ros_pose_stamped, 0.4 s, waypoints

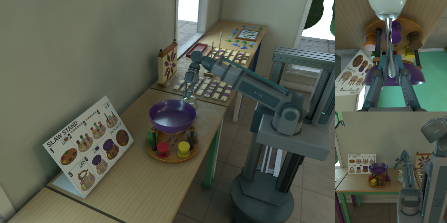R 163 -546 201, 57 -1 -82, 2 100 0, 12. Base. Camera 1331 -120 971, -74 -35 -58, -43 91 0
pose: {position: {x: 0.1634, y: -0.5462, z: 0.2008}, orientation: {x: 0.009, y: 0.953, z: -0.004, w: 0.301}}
gripper: {position: 0.0124}
base: {forward: 0.0000, left: 0.0000, turn_left: 0.000}

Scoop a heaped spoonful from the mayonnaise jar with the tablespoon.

pose: {position: {x: 0.1641, y: -0.5465, z: 0.2045}, orientation: {x: 0.009, y: 0.956, z: -0.004, w: 0.294}}
gripper: {position: 0.0001}
base: {forward: 0.0001, left: 0.0000, turn_left: 0.000}
